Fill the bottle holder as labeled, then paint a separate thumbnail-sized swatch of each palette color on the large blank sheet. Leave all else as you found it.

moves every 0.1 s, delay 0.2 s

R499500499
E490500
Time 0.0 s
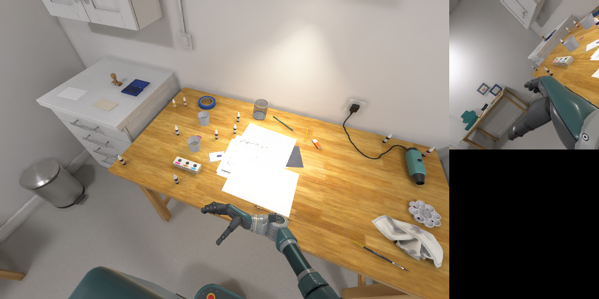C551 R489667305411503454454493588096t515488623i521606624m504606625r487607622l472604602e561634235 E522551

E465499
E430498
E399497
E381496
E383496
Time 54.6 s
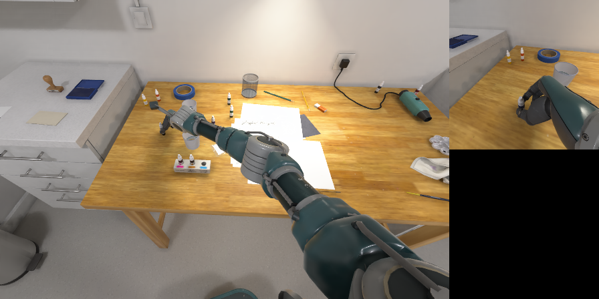C550 R433644401438579501501500600004t515532624i516558626m506544565r490541557l478541552e523591319 E483550

Rm500501498r499501499l500501499
hold
R500498498
R500493498
R500487498
R501481497e508492505
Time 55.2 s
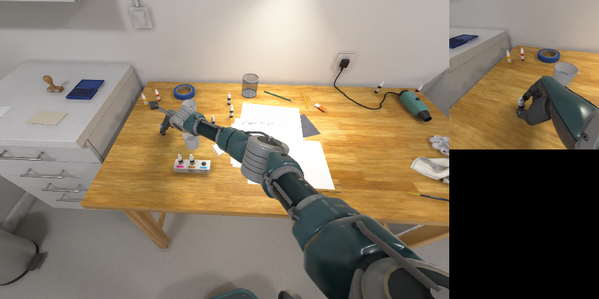C550 R433643401438579501501500600005t515532624i516558626m506545563r490542556l478542551e524591319 E483550

R503478495
R507473491
R513468486
R521466479
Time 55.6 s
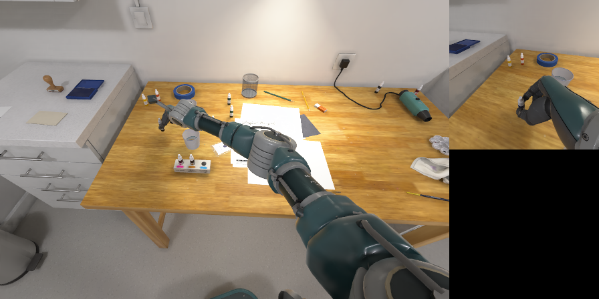C550 R436633399438579501502500600005t515532624i516558626m506545563r490542556l478542551e530589322 E483550

R528469472499500500500
R534478466e551498498
R537486462e553499493
R539495460e552502488
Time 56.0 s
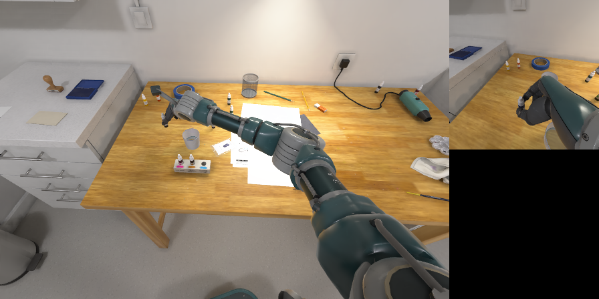C550 R448621388438579501502500600005t515532624i516558626m506545563r490542556l478542551e548588322 E483550

R540498460e550503484
R540502460e549502482
R540503461e548500479
R539507462e545499477
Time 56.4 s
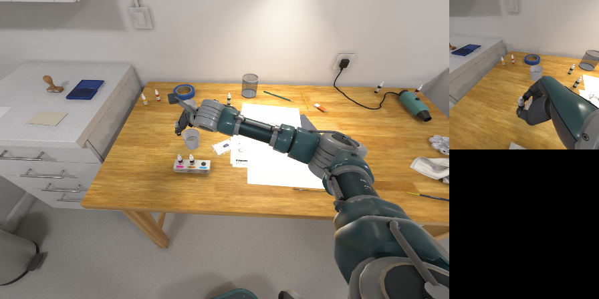C550 R462621374438579501502500600005t515532624i516558626m506545563r490542556l478542551e569589316 E483550

R536511464e542499476
R529518469e533501478
R522522477
R513522486
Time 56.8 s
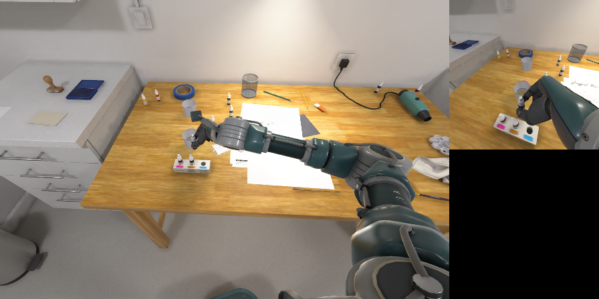C550 R476625361438579501502500600005t515532624i516558626m506545563r490542556l478542551e585588308 E483550

R507520492
R502516496
R501513498
R499507498
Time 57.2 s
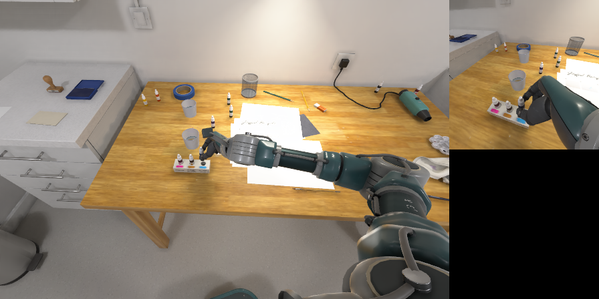C550 R481634357438579501502501600005t515532624i516558626m506545563r490542556l478542551e588591303 E483550

hold
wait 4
R499499500
Rt502512497r500501499
hold
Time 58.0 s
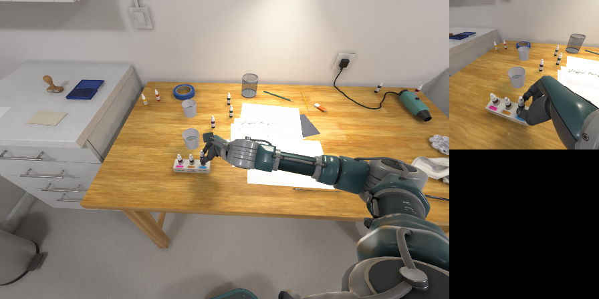C550 R480635357438579500502501600005t515532624i516558626m506545563r490542556l478542551e588592303 E483550

hold
R500501499501500500500
R500503500502500499500
R499505500502500499500
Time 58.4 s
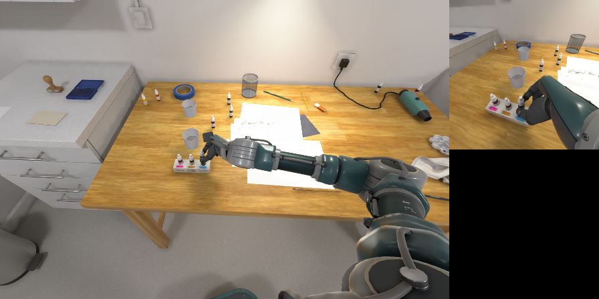C550 R480635357438579501502500600004t516532624i516558626m506545563r490543556l478542551e588592303 E483550

R499505500
R499505499
R500504499
R499505499
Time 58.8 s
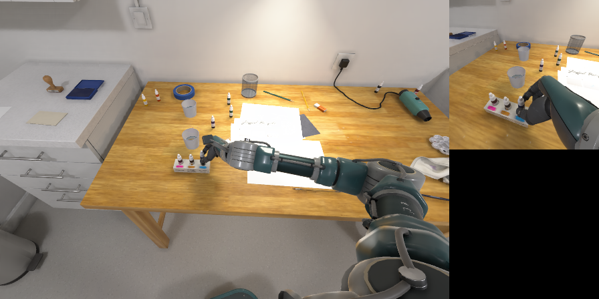C550 R480637357439579502502499600004t516532624i516558626m506545563r490543556l478542551e588593302 E483550

R500506499
R499506499
R500506499
R499505499
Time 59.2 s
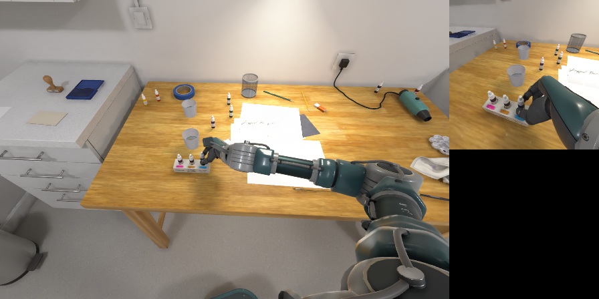C550 R480640357439579502501499600004t516532624i516558626m506545563r490543556l478542551e587594302 E483550

R500505499
R499505499
R499506499
R500499499
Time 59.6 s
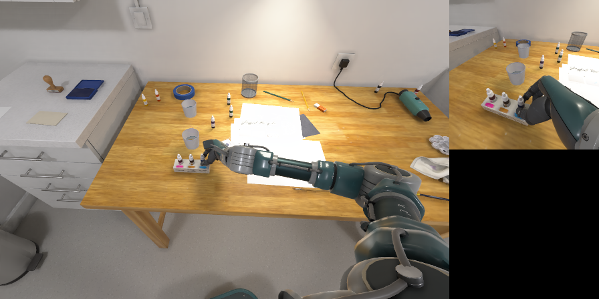C550 R480642357439579502502499600004t516532625i516558626m506545563r490543556l478542551e587595301 E483550

R500499499
hold
hold
Rt499511496
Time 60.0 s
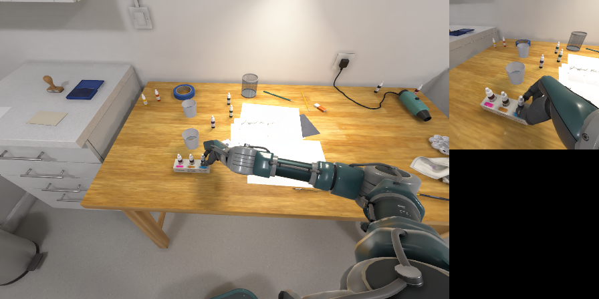C550 R480642357439579502502499600004t517532625i516558626m506545563r490543556l478542551e587595301 E483550

hold
Rt499510497i501490496
Rt500505499i500496499
Rt501500500i500501500
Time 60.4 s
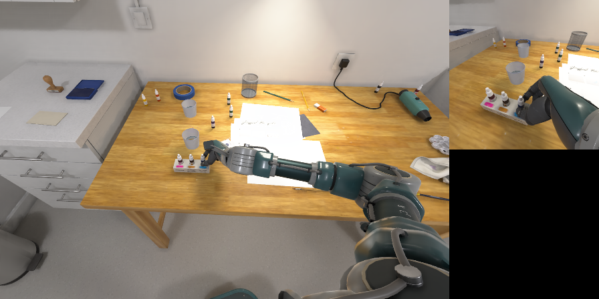C550 R480642357439579502502499600005t516532624i516558626m506545563r490543556l478542551e587595301 E483550

Rt501499500
Rt500498500i500502500
Rt500498500i500502500
Rt500497500i500504500
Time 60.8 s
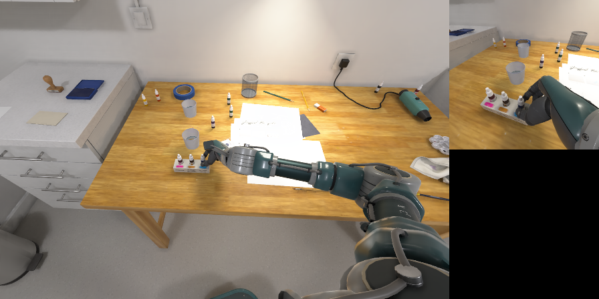C550 R480642357439579502502499600008t517530624i516560626m506545563r490543556l478542551e587595301 E483550

Rt499497500i499505500m500498503r500498504l500498504
Rt499499500m500499503r500499503l500499503
Rm500499507r500498507l501498506
Rt499501500m500500504r500499504l501500503
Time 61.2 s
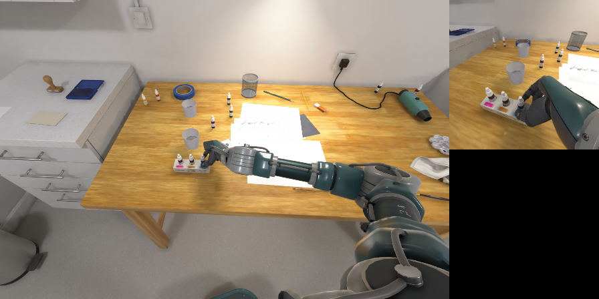C550 R481642357439579502502499600012t516527625i515564626m506544564r490542558l478541553e587595301 E483550

Rl500500503
Rm500500502r500500502l500500502
Rr500500502
Rm500500502r500500502
Rm500500502r500500502l500500501
